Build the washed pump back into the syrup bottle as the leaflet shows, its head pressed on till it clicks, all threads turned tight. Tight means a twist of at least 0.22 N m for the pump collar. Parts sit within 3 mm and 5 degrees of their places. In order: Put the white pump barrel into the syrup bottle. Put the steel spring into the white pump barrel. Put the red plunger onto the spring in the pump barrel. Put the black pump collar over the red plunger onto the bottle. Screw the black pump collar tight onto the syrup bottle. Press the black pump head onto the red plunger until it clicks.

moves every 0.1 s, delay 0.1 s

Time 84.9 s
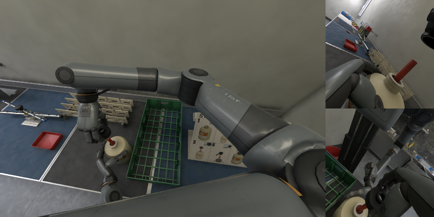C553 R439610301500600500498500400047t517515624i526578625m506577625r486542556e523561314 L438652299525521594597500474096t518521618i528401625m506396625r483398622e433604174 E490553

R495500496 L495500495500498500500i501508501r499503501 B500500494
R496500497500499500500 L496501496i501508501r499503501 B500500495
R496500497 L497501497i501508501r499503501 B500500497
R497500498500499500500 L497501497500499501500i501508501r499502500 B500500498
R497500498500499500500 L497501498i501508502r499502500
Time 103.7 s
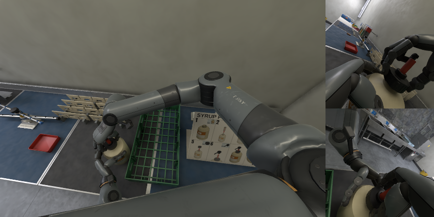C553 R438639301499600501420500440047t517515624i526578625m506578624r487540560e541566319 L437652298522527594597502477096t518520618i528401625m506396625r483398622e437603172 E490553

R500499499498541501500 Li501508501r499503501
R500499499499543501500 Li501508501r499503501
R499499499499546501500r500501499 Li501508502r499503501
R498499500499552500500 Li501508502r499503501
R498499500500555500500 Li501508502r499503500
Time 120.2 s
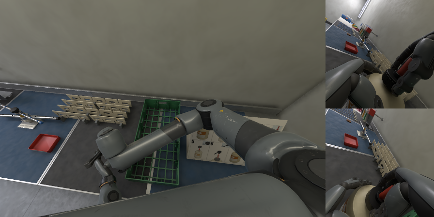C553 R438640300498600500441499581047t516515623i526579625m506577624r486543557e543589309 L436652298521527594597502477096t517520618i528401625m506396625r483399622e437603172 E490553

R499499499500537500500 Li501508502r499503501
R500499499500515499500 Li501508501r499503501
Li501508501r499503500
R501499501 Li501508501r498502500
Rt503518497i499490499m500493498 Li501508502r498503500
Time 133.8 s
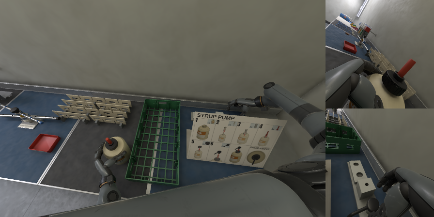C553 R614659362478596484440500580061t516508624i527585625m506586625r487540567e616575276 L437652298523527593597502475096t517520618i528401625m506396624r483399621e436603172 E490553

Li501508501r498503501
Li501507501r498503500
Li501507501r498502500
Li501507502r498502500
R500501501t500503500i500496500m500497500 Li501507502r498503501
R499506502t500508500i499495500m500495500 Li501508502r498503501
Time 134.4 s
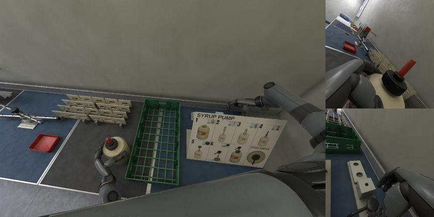C553 R614658362478596484440500580061t516508624i527585625m506586625r487540567e616575276 L437652298523527593597502475096t517520618i528401625m506396624r483399621e436603172 E490553

R497512503500499500500t500505500i499495500m500495500 Li501508501r498503501
R496515504t500504500i500495500m500495500 Li501508501r498503500
R497515504499499500500t500503500i500495500m500495500 Li501508501r498502500
R498515502t500503500m500496500 Li501507501r498502500
R498515500t501500500i500499500m500499500 Li501507501r498503501
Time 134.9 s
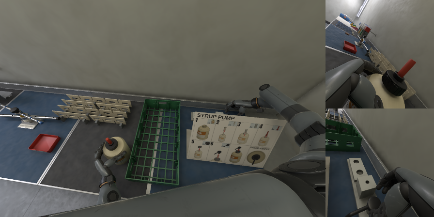C553 R613665363478596483439500579046t517515624i526577625m506578625r487540567e612580281 L437652298523527593597502475096t517520618i528402625m506396624r483399621e436603172 E490553

R499515499t501506499i500497500m500497499r500500499 Li501507501r498503501
R499513500t500502500i500499500m500499500r500500499 Li501507502r498503501
R499508500t500506499i500497499m500496499 Li501507502r498503500
Rt499499500i500501500m500501500r500500501 Li501507502r498502500
Rt500499500m500501500r500500501 Li501508501r498503500
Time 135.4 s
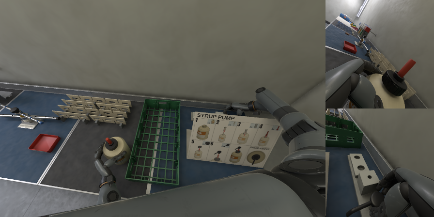C553 R612671363478596483439500579038t517520623i526573624m506574624r487540566e607584284 L437652298523527593597502475096t517520618i528401625m506396624r483399622e436603172 E490553

Ri500503501 Li501508501r498503501
Li501508501r498504501
Ri500502500 Li501507501r498503501
Ri500502500 Li501507501r498503500
Rt500503500i500497500m500498500 Li501507502r498503500
Rt500508500i499491500m500492500 Li501507502r498503500
Rt500512500i499488500m500489500 Li501508502r498504501
Rt500511500i499487500m500489500 Li501508501r498504501
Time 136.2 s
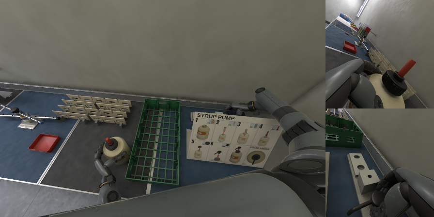C553 R612671363478596483439500579036t517521623i526573625m506573624r487540567e607584284 L437652298523527593597502475096t517520618i528401625m506396624r483400621e436603172 E490553

Rt500502499i500498499m500500499 Li501508501r498504501
Rt501510497i500497498m500499498r500500498 Li501507501r498503501
Rt502517495i500495497m500496497r500500497 Li501507501r498503501
Rt502518496i499492498m500494498 Li501507501r498503501
R500498500i499490498m500492498r500500497 Li501507501r498503500
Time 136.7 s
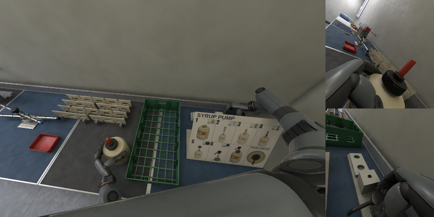C553 R612671363478596483439500579031t517523623i526570625m506571624r487540565e607584284 L437652298523527593597502475096t517520618i528401625m506396624r483400622e436603172 E490553

R500492500r500500497 Li501507502r498502500
R500485500r500500497e512489491 Li501507502r498503500
R500481500r500500497e514486490 Li501507502r498503501
R500482500e511488491 Li501508501r498504501
R499489500r500501497e505493494 Li501508501r498503501
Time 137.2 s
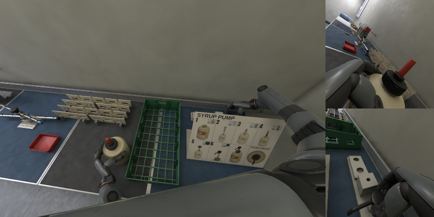C553 R612666363478596483439501579030t517524623i526570625m506570624r487540561e611580281 L437652298523527593597502475096t517520618i528401625m506396624r483399621e436603172 E490553

R500496500 Li501508501r498503500
Li501507501r498503500
Rr500501498 Li501507501r498503500
R499496500 Li501507501r498504501
R495477501 Li501507502r498504501
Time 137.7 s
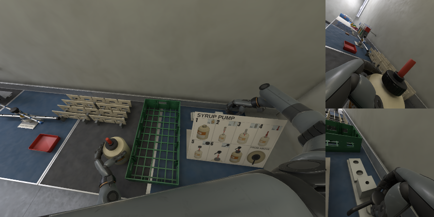C553 R612663363478596483439500579030t517524623i526570625m506570624r487541558e613578280 L437652298523527593597502475096t517520618i528402625m506396624r483400621e436603172 E490553

R490458502501501500500 Li501507502r498504501
R480450503 Li501507502r498503501
R469453503e514466488 Li501508501r498503501
R460459503e510467493 Li501508501r498503501
R455466503499501501500 Li501508501r498503500
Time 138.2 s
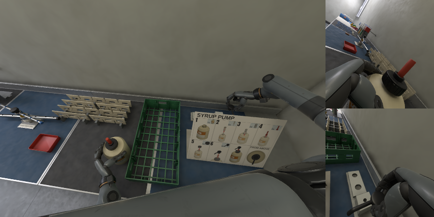C553 R604644365478596484440500580030t517524623i526570625m506570624r487542556e620565274 L437652298523527593597502475096t517520618i528401625m506396624r483400622e435603172 E490553

R451472502 Li501507501r498503500
R449475501 Li501507501r498503500
R447479500500501500500 Li501507501r498504501
R446482499 Li501507502r498504501
R445483499 Li501507502r498504501
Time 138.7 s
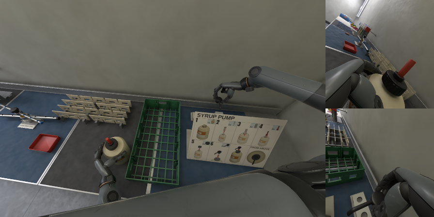C553 R578629365478596483441501581030t517524623i526570625m506570624r487542556e622554272 L437652298523527593597502475096t517520618i528402625m506396624r483400621e436603172 E490553

R446484499 Li501507502r498503501
R445484499501501501500e495501512 Li501508501r498503501
R445484499 Li501508501r498503500
R444484498 Li501507501r498502500
R445485498500501500500 Li501507501r498503500
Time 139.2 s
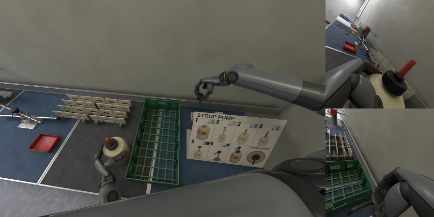C553 R549620364478596484442500581030t517524623i526570625m506570624r487542556e620554278 L437652298523527593597502475096t517520618i528402625m506396624r483400622e436603172 E490553

R446485498 Li501507501r498504501
R445485496 Li501507501r498504501
R445486492500501501500 Li501507502r498504501
R446488486 Li501507502r498503501
R448492480 Li501507502r498503501
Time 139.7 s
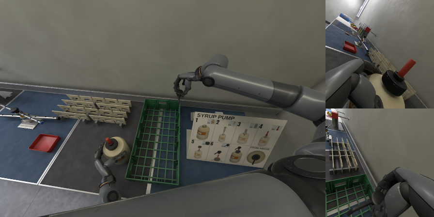C553 R519612361477596484443500582030t517524623i526570625m506570624r487542556e612563289 L437652298523527593597502475096t517520618i528401625m506396624r483400622e436603172 E490553

R450494476e480515519 Li501508501r498503500
R451497470e480515517 Li501508501r498502500
R454498467 Li501508501r498502500
R456500464 Li501507501r498503501
R457501464 Li501507501r498504501
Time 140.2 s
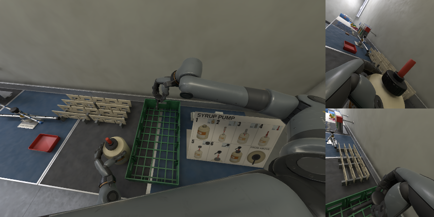C553 R493609347477596484443500582030t517524623i526570625m506570624r487542556e601572298 L437652298523527593597502475096t517520618i528402625m506396624r483399621e436603172 E490553

R457501464 Li501507501r498504501
R457501463 Li501507502r498503500
R457501463 Li501507502r498503500
R456501462e459513514 Li501507502r498503500
R456501463 Li501508501r498504501
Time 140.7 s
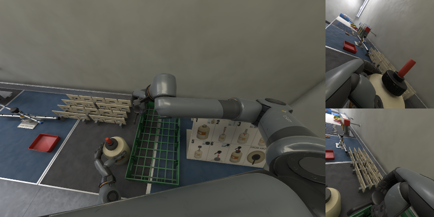C553 R470609327477596484443500582030t517524623i526570625m506570624r487542556e584583305 L437652298523527593597502475096t517520618i528401625m506396624r483400621e436603172 E490553

R456501463 Li501508501r498504501
R457502463 Li501508501r498504501
R458505464 Li501507501r498503501
R464515470e461508499 Li501507501r498503501
R472522476 Li501507501r498503501
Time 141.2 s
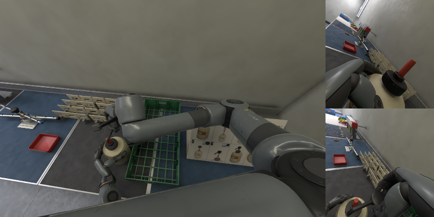C553 R447611307477596484443500582030t517524623i526570625m506570624r487542556e559589309 L437652298523527593597502475096t517520618i528402625m506396624r483400622e436603172 E490553

R485517486 Li501507502r498503500
Li501507502r498503500
Li501507502r498503500
Li501508501r498504501
Li501508501r498504501
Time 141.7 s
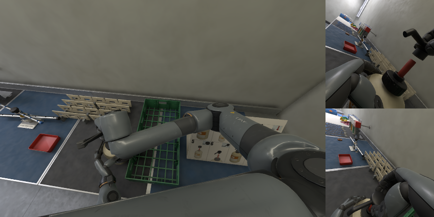C553 R439617300477596484443500582030t517524623i526570625m506570624r487542556e552591308 L437652298523527593597502475096t517520618i528401625m506396624r483400621e436603172 E490553

R499502500 Li501508501r498504501
R499505501501500500500 Li501507501r498503501
R499506501501501500500 Li501507501r498503501
R499505501 Li501507502r498503501
R500506500 Li501507502r498503500
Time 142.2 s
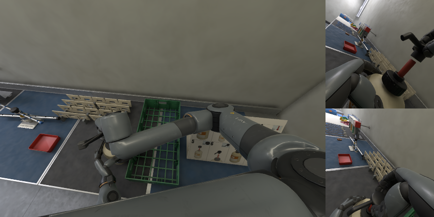C553 R439619301477596485444499583030t517524623i526570625m506570624r487542556e552592307 L437652298523527593597502475096t517520618i528402625m506396624r483400622e436603172 E490553

R500506500 Li501507502r498502500
R500506501 Li501508501r498502500
R500506500 Li501508501r498503501
R500500500 Li501508501r498504501
Li501507501r498504501
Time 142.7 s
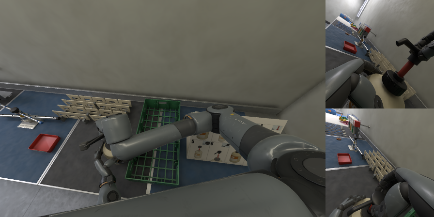C553 R439621301476596486444499583030t517524623i526570625m506570624r487542556e552593307 L437652298523527593597502475096t517520618i528401625m506396624r483399621e436603172 E490553

Li501507501r498503500
L500500500i501507501r498503500
Li501507502r498503500
Li501507502r498504501
Rt502518496r500501500 Li501507502r498504501
R500501500t504532489i499483495m500485494r500500501 Li501508501r498504501
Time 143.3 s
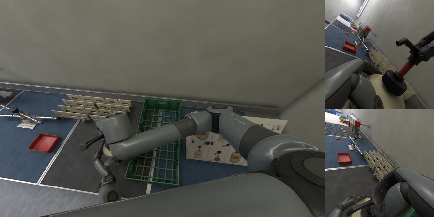C553 R439621301477596485444499583030t517524623i526570625m506570624r487542556e552593307 L437652298523527593597502475096t517520618i528401625m506396624r483400621e436603172 E490553

R501504500t506546478i498475491m500478490 Li501508501r498503501
R501506500t506546477i498474491m500477490 Li501508501r498503501
R501508500t506547476i498473490m500476489r500501500 Li501507501r498503501
R500510500 Li501507501r498503500
R500510500i498472490 Li501507501r498503500
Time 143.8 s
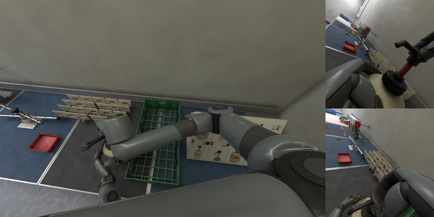C553 R439622301476596486444499583028t516526623i526570625m506570624r486543557e552593307 L437652298523527593597502475096t517520618i528402625m506396624r483400622e436603172 E490553

R501511500500500499500 Li501507502r498503500
R501513501 Li501507502r498504501
R501515501 Li501508502r498504501
R501517501 Li501508501r498504501
R501516501 Li501508501r498503501
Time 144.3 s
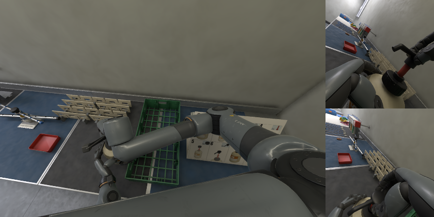C553 R438623301476596486444498583028t516526623i526570625m506570624r486543557e552594306 L437652298523527593597502475096t517520618i528401625m506396624r483400621e435603173 E490553

R501518501 Li501508501r498503501
R499501501500500500500 L499501501i501507501r498503501
R500500501499500499500 Li501508502r498503500
Li501507502r498503500
R500502501500500499500 Li501508502r498503500
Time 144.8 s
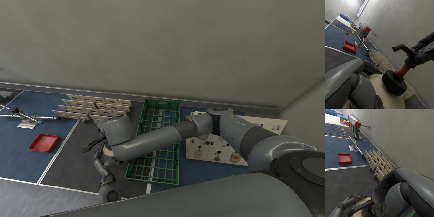C553 R439623301476596485444498583028t516526623i526569625m506570624r486543557e553594306 L437652298523527593597502475096t517520618i528401625m506396624r483400622e436603172 E490553

Li501508501r498503501
Li501508501r498504501
R500502500 Li501508501r498504501
R501502500500502499500 Li501507501r498503501
R501502500500504499500 Li501507502r498503500
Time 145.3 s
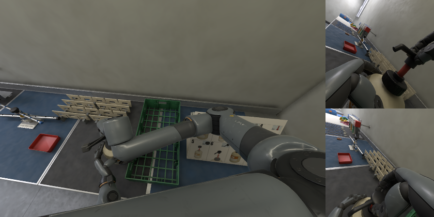C553 R439623301476596486444498583028t515526623i526569625m506570624r486543557e552594306 L437652298523527593597502475096t517520618i528402625m506396624r483400622e435603172 E490553

Li501507502r498503500
R500502500500502500500 Li501508502r498503500
Li501508501r498504501
Li501508501r498504501
Rt508545478i498474491m500477490r500500499 Lt499493502i501507501r498504501
Rt504523493i499487497m500488496 Lt500497501i501503501m500505501r499502500
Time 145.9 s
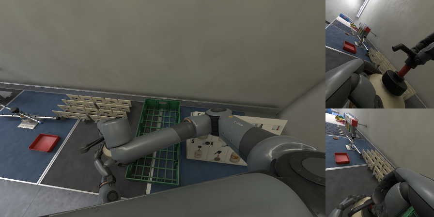C553 R439623301476596487447498585028t515526623i526569625m506570624r486543557e551595305 L437652298523527593597502475096t517520618i528401625m506396624r483400621e435603172 E490553

Rt500499500i500499500m500499500r500500501 Lt500500499i500500501m500499500r500499500
Ri500501500m500501500r500500501 Lt500501499i500499500
Rt499499500i500502500m500502500 Lt500501499i500499500m500498500r500498500
Rt500499500i500502500m500502500 Lt500502499i500498499m500498500r500497500
Rt500498500i500503500m500503500 Lt500503499i500497499m500497499r500496500
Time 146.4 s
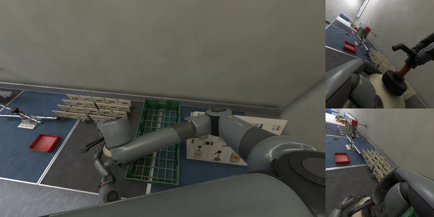C553 R439623301476596487447498585033t515522623i526572625m506572624r486543557e551595305 L437652298523527594597502476096t517522617i529399625m506395624r483398621e436603172 E490553

Rt501491500i501508500m500509500r500498504 Lt499510495i502485492m500488493r499486494
Rt501486500i501513499m500514500r500498506 Lt499514488i502479488m500484490r498484491
Rt501487500i501512499m500514500r500498507 Lt499514489i502478486m500484489r498478485
Ri501507500m500507500r500499505 Li502484488m500485489
Ri500502500m500501500r500499503 Li501491492r499490492
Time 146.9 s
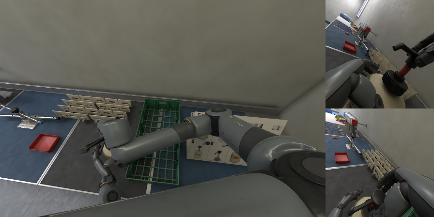C553 R439624301476596487447498585058t516510623i527584625m506585624r487541563e552595305 L437652298523527593597502475096t517530613i531379614m506379615r481380613e436603172 E490553

Rr500500502 Lt500503497r500496496
Lr500498498
Rr500500501
R505488502499500500500 L498498490
R511469505499500501500 L494497475
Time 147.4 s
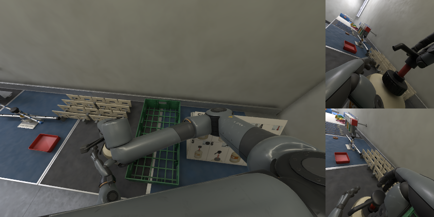C553 R439623301476596487447498585063t516507623i527586625m506587624r487540567e552595305 L437652298523527593597502475096t517537606i532370606m506369608r480370604e436603172 E490553

R522465510498500506500e526492505 L491496464
R534478514495500512500 L490495461
R543490518493500516500 L491495462
R547494519492500518500 L492495463
R545495519492500518500 L494496474
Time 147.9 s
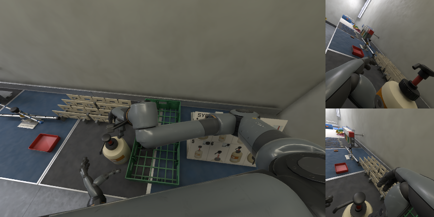C553 R454611308459589479448496585063t516507623i527586625m506587624r487540567e571594303 L432650279523527593597502475096t517537606i532370606m506369608r480370604e428590163 E490553

R543495518492500517500 L496499488
R530496513495500512500e544486475
R513499506498500506500
R502500502
hold
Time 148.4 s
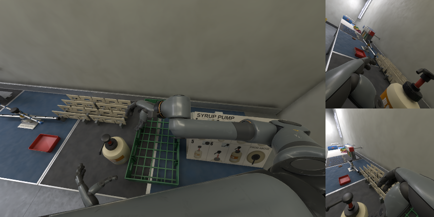C553 R469609314441576471449492585063t516507623i527586625m506587624r487540567e598590290 L430649274523527593597502475096t517537606i532370606m506369608r480370604e425584160 E490553

hold
hold
hold
hold
hold
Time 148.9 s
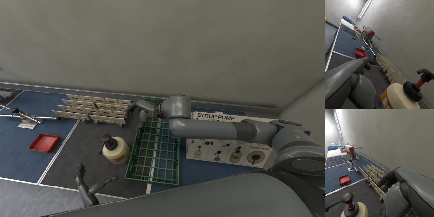C553 R469609314441576471449492585063t516507623i527586625m506587624r487540567e598590289 L431649274523527593597502475096t517537606i532370606m506369608r480370604e425584160 E490553

L500500500
hold
hold
hold
hold
hold
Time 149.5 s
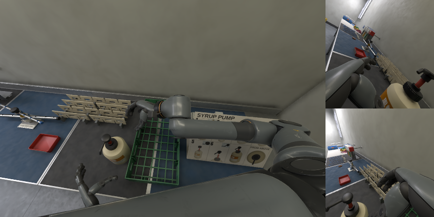C553 R469609314441576471449492586063t516507623i527586625m506587624r487540567e598590289 L431649274523527593597502475096t517537606i532370606m506369608r480370604e425584160 E490553

hold
hold
hold
hold
hold
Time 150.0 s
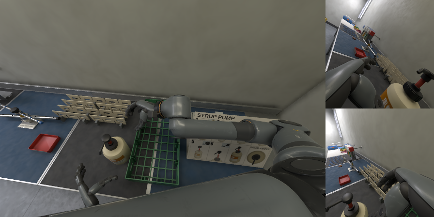C553 R469609314441576471449492586063t516507623i527586625m506587624r487540567e598590289 L431649274523527593597502476096t517537606i532370606m506369608r480370604e425584160 E490553

done
